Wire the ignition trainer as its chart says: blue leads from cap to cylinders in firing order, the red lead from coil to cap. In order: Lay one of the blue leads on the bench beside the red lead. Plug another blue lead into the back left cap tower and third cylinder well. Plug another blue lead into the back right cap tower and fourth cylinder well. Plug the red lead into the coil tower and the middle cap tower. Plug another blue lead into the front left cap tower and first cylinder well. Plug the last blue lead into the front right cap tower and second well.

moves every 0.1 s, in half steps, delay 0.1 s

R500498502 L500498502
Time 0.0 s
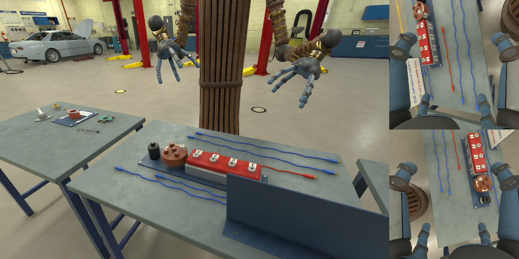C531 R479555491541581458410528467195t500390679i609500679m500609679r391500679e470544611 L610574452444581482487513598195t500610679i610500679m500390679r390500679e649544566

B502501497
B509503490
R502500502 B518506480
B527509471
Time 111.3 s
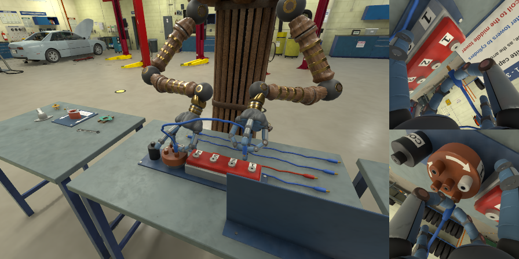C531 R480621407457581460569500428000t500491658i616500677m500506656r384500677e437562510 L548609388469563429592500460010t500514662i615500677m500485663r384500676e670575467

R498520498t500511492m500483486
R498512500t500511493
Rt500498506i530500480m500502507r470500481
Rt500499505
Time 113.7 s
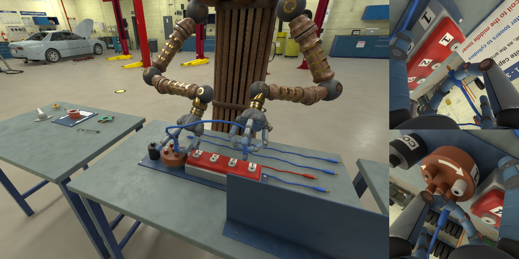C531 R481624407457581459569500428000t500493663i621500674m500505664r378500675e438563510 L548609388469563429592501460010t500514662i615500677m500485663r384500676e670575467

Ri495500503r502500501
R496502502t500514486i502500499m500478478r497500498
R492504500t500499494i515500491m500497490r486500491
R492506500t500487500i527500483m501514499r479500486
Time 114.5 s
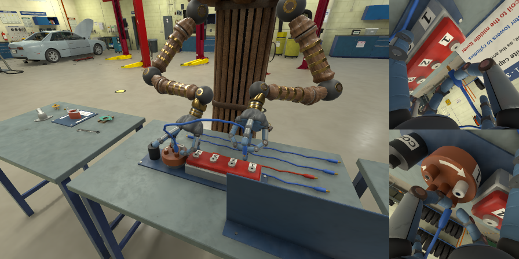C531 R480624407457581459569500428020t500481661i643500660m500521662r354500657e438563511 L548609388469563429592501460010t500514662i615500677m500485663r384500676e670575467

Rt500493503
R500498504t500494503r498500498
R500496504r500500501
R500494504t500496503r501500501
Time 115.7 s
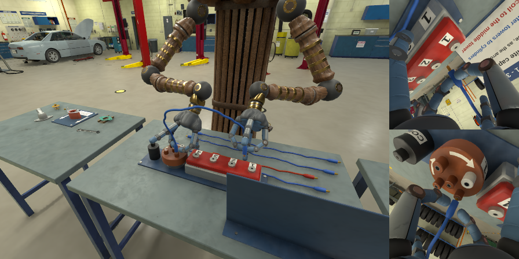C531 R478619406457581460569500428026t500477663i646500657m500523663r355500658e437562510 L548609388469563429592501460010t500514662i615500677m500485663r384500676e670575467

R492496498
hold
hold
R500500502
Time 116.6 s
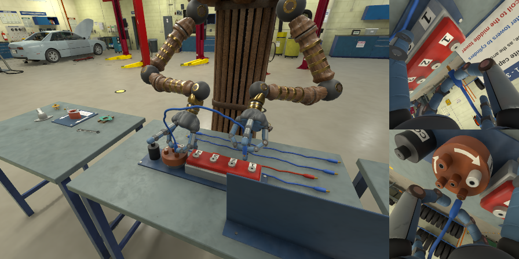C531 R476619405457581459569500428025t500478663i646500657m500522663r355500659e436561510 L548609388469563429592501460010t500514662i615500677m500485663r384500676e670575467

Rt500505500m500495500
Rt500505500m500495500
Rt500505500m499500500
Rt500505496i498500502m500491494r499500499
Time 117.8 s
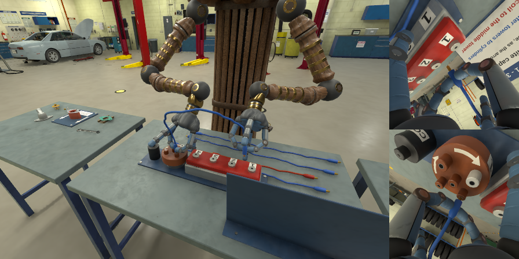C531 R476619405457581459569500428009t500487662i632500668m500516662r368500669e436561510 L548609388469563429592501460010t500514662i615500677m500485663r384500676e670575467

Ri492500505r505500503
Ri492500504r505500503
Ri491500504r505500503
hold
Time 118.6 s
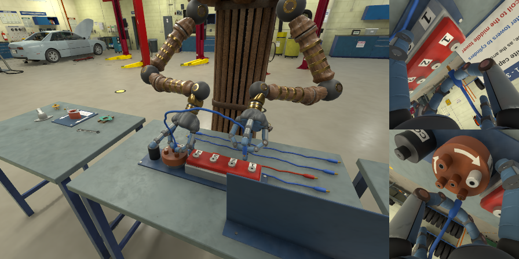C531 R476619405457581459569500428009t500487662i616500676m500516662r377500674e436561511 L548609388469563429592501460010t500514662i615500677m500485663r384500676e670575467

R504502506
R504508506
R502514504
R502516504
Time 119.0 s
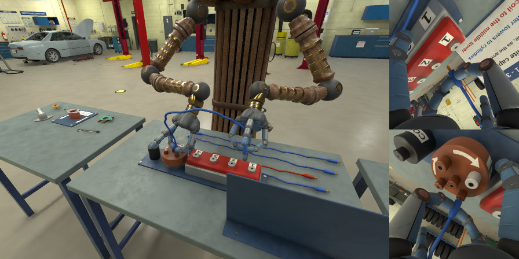C531 R476620405457581459569500428009t500487662i616500676m500516662r377500674e436561511 L548609388469563429592501460010t500514662i615500677m500485663r384500676e670575467

R502518504
hold
R502512502
hold
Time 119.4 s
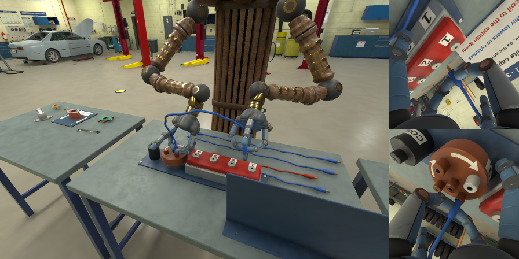C531 R476622405457581459569500428009t500487661i616500676m498516662r377500674e436562511 L548609388469563429592501460010t500514662i615500677m500485663r384500676e670575467

R502508502
hold
R502504502
R502498502
R502496502
R502494502
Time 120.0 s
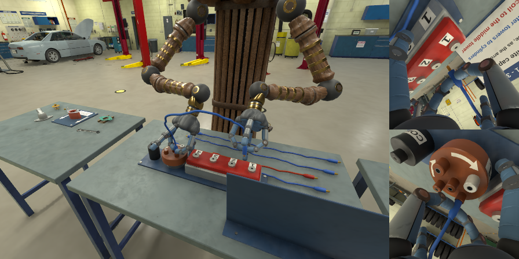C531 R476622405457581460569500428009t500487661i616500676m499516662r377500674e436562511 L548609388469563429592501460010t500514662i615500677m500485663r384500676e670575467

hold
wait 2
Rt500517486i502500500m501473476r499500499
Rt500507493i514500493m501485487r490500493
Rt500495499i519500490m501501497r486500491
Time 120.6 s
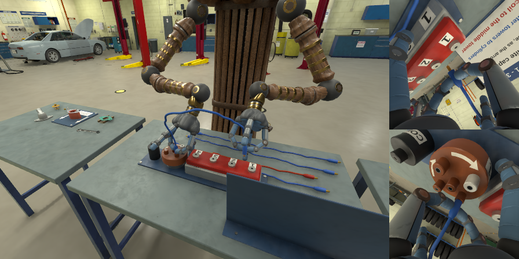C531 R476621405457581459569500428009t500487662i617500676m499516662r377500674e436562511 L548609388469563429592501460010t500514662i615500677m500485663r384500676e670575467

Rt500491501i521500486m501507500r479500485
Rt500491501i518500487m501508501
Rt500493502i512500490m500508502
Rt500498501m500503501r496500496
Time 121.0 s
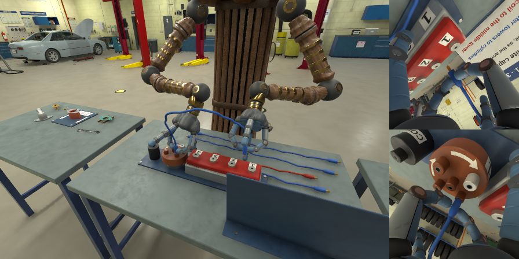C531 R477621405457581459569500428022t500479662i639500663m500520662r358500661e436562511 L548609388469563429592501460010t500514662i615500677m500485663r384500676e670575467

hold
Rt500501500m500499500
Rr496500496
R502498504r496500496
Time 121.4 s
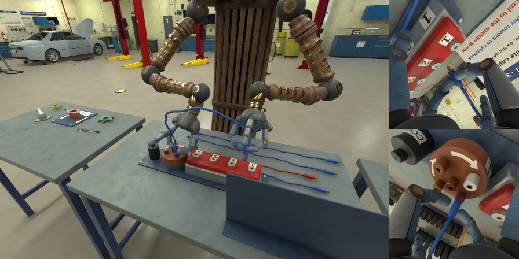C531 R476621405457581459569500428027t500477663i645500658m500524663r357500661e436562511 L548609388469563429592501460010t500514662i615500677m500485663r384500676e670575467

R506496508r495500495
R516490518r496500496
R529484533r497500497
R549486549e510510502
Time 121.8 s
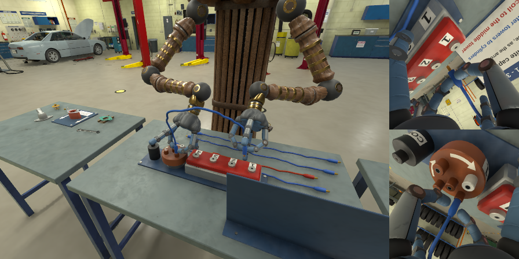C531 R478620407457581459569500428026t500477663i646500657m500523663r357500660e437562511 L548609388469563429592501460010t500514662i615500677m500485663r384500676e670575467

R571494569r496500496e518518504
R584502584502500500500
R590510590504500498500r495500495
R584516592506496494500r494500494 L486498510
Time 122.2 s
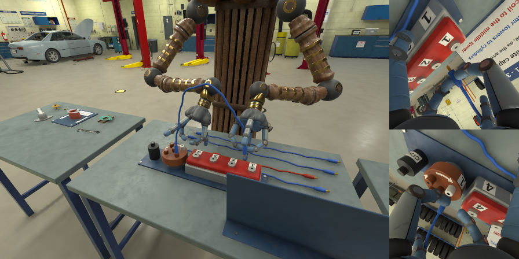C531 R492619421458581459569500428026t500477663i646500657m500523663r358500661e440566514 L548609388469563429592501460010t500514662i615500677m500485663r384500676e670575467

R570518595508490492500r494500493 L458500521
R526514585508478494500r493501493 L425500533
R471508563506464498500r495501494 L401500542e398550512
R431504549504456498500r497500497 L395504538500498498500e386552524
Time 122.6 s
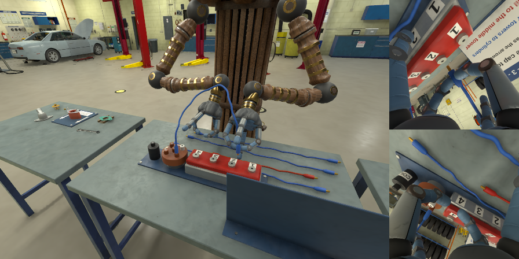C531 R507622440465584459575500434026t500477663i646500657m500523663r357500660e441570520 L540609391469563429592501460010t500514662i615500677m500485663r384500676e662579467

R419502540504454498500 L408512518506498496500e387544526
R423500535502458500500 L428518499510500494500e397534526
R437498529502464500500r497500497 L458520481512500494500
R454498523502472500500r497500497 L485520474512500496500
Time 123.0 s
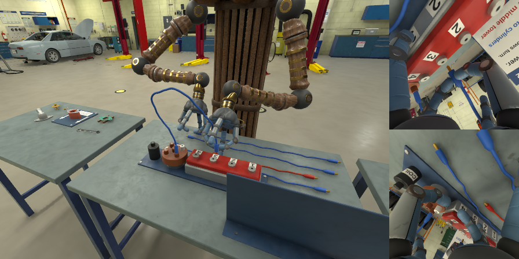C531 R492623449479585451593501462026t500477663i646500657m500523663r358500661e416549532 L520612395471567432592500461010t500514662i615500677m500485663r384500676e637589472

R476498514502484498500r497500497 L498510482
Rr497500497 L504502492502500500500
Rr497500497
Rr497500497
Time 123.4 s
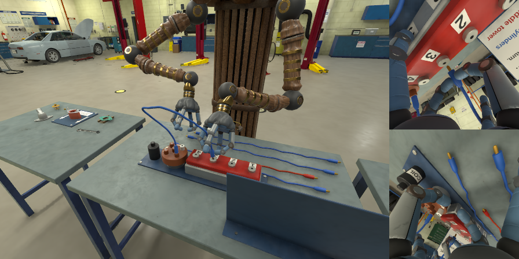C531 R485623452487586450597500475026t500477663i646500657m500523663r359500662e408537538 L517615392473572436592500461010t500514662i616500677m500485663r384500676e630591474

Rr497500497
Rr497500497
R502500500r497500497
R502500498r497500497 L504498500
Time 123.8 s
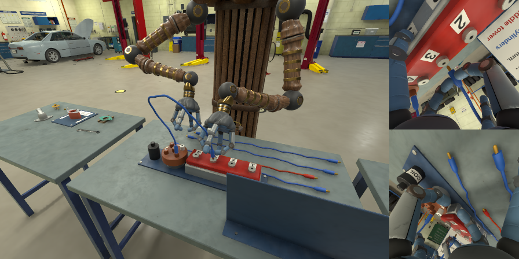C531 R485623452487586450597500475026t500477663i646500657m500523663r361500664e408537538 L517615392473572436592500461010t500514662i616500677m500485663r384500676e630591474

hold
Rr495500496
Rr494500495
hold
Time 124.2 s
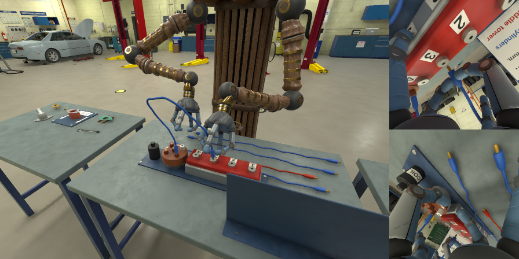C531 R485623451487586450597500475026t500477663i646500657m500523663r363500665e408537538 L517615392473572436592500461010t500514662i616500676m500485663r384500676e630591474

Rr495500496
Rr495500496
hold
Rr497500497
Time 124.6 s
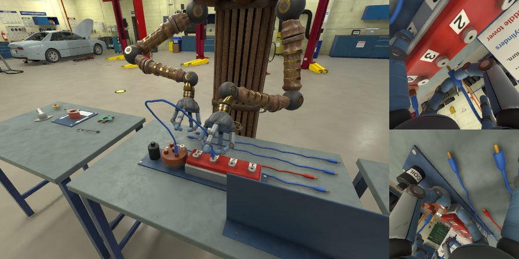C531 R485623451487586450597500475026t500477663i646500657m500523663r357500661e408537538 L517615392473572436592500461010t500514662i616500676m500485663r384500676e630591474

Rr497500497
L502498502498500500500
Rr496500496 L502500504496500500500
L504500506494498500500
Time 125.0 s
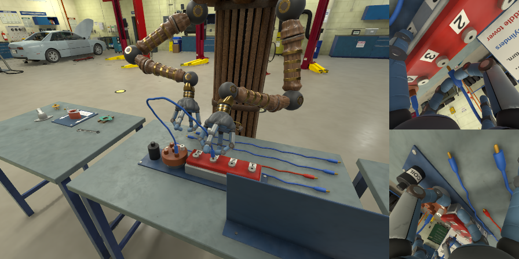C531 R485623451487586450597500475026t500477663i646500657m500523663r357500660e408537538 L517615392473572436592500461010t500514662i616500676m500485663r384500676e630591474

L504504508494498500500
Rr497500497 L502506512494498500500
L504508510494498500500
L504508506498498500500
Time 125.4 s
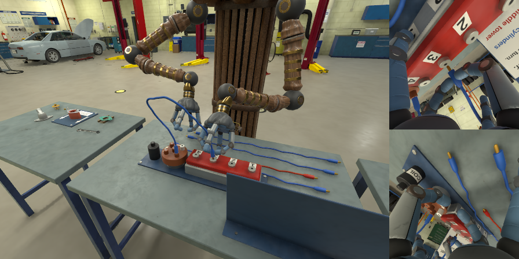C531 R485623451487586450597500475026t500477663i646500657m500523663r357500660e408537538 L517616393474569433593498462010t500514662i616500677m500485663r384500676e632591474

Rr497500497 L504508504
L504508504
L506506506
Rr497500497 L504504506
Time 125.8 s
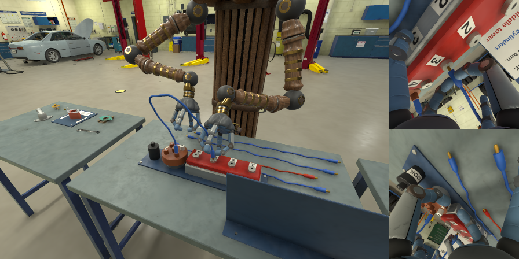C531 R485623451487586450597500475026t500477663i646500657m500523663r358500662e408537538 L518618394475569432593498463010t500514662i616500677m500485663r384500676e633590474

hold
Rr497500497 L502502504
Rr497500497
Rr497500497
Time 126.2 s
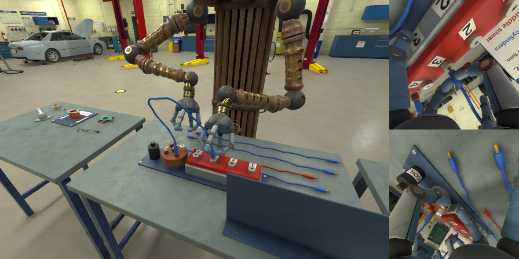C531 R485623451487586450597500475026t500477663i646500657m500523663r360500663e408537538 L518618395475569432593498463010t500514662i616500677m499485663r384500676e633590474

Rr494500494
Lt500483486m501527476
L504504504t500481483m501530472
L504508504
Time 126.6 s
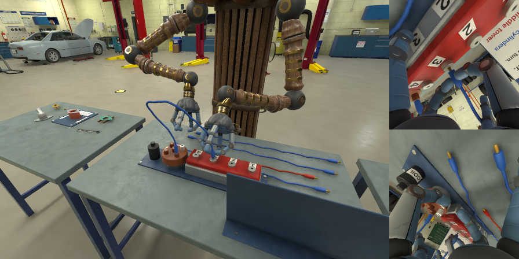C531 R485623451487586450597500475026t500477663i646500657m500523663r361500663e408537538 L518618395475569432593498463010t500514662i616500677m499485663r384500676e633590474

L504512504t500480483
L502516502m501531471
L502518502
L502520502e496504508
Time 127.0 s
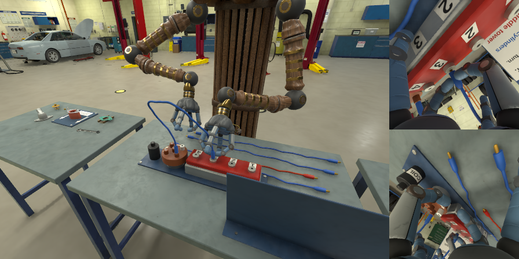C531 R485623451487586450597500475026t500477663i646500657m500523663r360500663e408537538 L518620395475569432593498463009t500513662i616500677m498484663r384500676e634590474

Le494504508
hold
hold
L500506500
